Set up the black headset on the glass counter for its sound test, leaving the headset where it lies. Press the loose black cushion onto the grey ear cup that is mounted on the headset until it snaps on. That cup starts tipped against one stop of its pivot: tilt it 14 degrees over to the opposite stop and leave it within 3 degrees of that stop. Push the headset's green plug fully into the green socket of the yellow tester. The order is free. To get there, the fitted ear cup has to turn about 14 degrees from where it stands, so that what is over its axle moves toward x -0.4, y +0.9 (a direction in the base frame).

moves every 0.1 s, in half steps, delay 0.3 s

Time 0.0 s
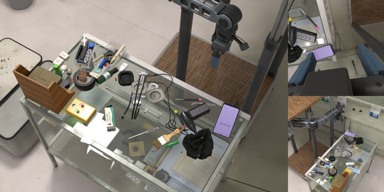C557 R566819497500600500556500583094e508768564

R502498502
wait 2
R502498500e500496500
Re498494500
Re498490500
R502500500e498488500
Re498488500
Re496486500
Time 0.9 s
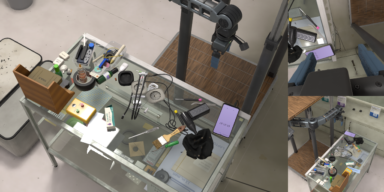C557 R566819497500600500556500583094e507767564

R502500502e496484500
Re500484498
Re498482500
Re498480500
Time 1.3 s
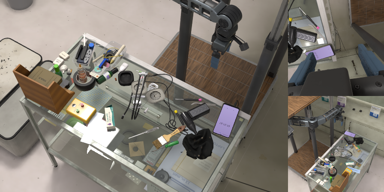C557 R566819497500600500556500583094e507764564

Re500480500
Re500482502
Re500480502
Re502480500
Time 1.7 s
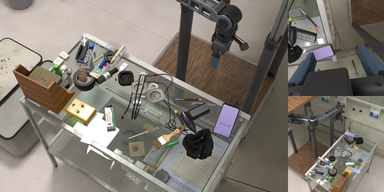C557 R566819497500600500556500583094e507760564

Re502482502
Re502482502
Re502480502
R502498502e504482502
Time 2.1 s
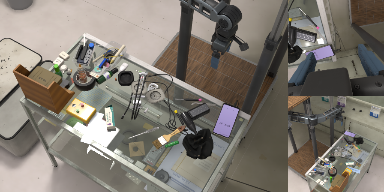C557 R566819497500600500556500583094e507756564

Re502484502
Re504486500
Re502488500
R502494500e502488500
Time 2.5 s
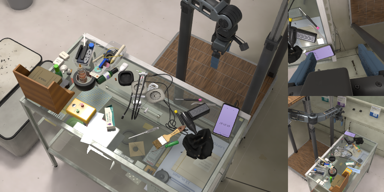C557 R566819497500600500556500583094e508752564

Re502492500
Re502494500
Re502496500
hold
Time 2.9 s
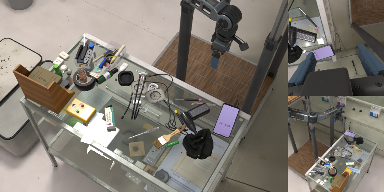C557 R566819497500600500556500583094e508749564

hold
hold
hold
hold
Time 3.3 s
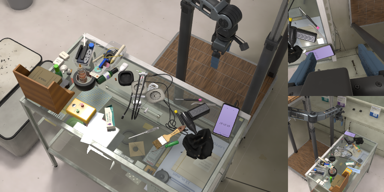C557 R566819497500600500556500583094e509749564

R506498504500500498500
R512502506502498494500
R518506510504498490500
R526508516506498486500e496508502
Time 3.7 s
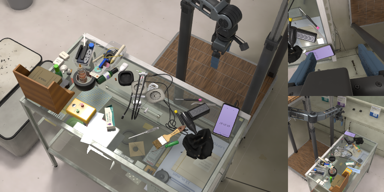C557 R567819497501600500556500583094e508749564

R536508520506496480500e494510502
R542510522508496474500e492516504
R548510524510496470500e490518506
R556506526510498466500e490522506
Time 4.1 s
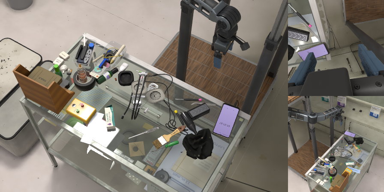C557 R572821500512599504554491584094e507751565

R562502528510498460500e488528508
R566496527510500456500e486530510
R570488525510502454500e484532514
R572478521510506450500e484534514
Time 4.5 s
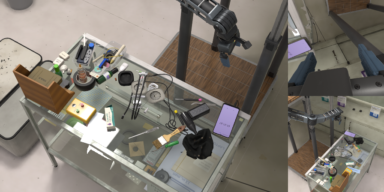C557 R583823505536592511547471584094e505756566

R568470515510510446500e482536516
R566462507508514444500e482540518
R558454498508520444500e480542520
R548448486510526444500e482544522
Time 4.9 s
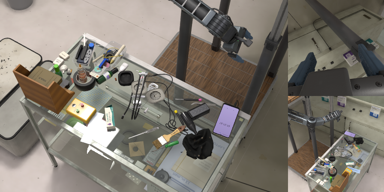C557 R598820509568572515536450579094e502763569

R536444474510530444500e484546524
R522444462510534446500e484546524
R506450452514540448500e484548526
R488456442516546452500e484550530
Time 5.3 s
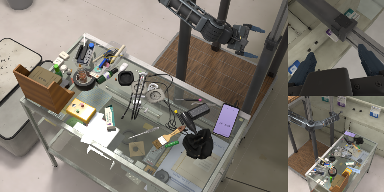C557 R608809506592538503525433570094e499772573

R469464432516550456500e484550534
R441468420518556460500e478552538
R401468411516564464500e468556548
R359462407512572472500e458558560
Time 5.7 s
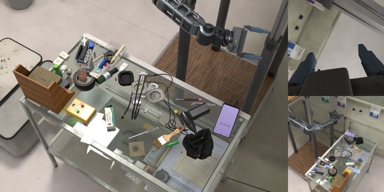C557 R606800494596504473519419555094e495782579

R325464417510574482500e453558568
R306470439510570492500e453552572
R296486464512562504500e451546576
R306502489512552520500e449532574
